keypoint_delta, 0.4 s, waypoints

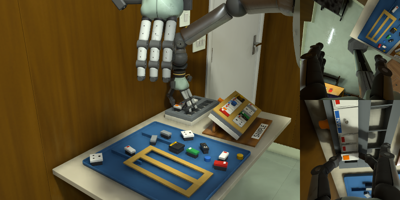R 126 538 1350, 0 100 0, 78 0 -63, 38, tips 0 -29 144, 23 84 143, 0 27 146, -23 80 145. L 24 142 583, 0 100 0, 28 0 96, 126, tips 0 76 145, 23 -74 147, 0 -74 147, -23 -74 147. Base. Camera 598, -1 35 94, 100 2 0

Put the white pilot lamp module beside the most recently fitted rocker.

R500503500511500491489500509t500510497i500502499m500485496r500499500 L499500501 B500500500
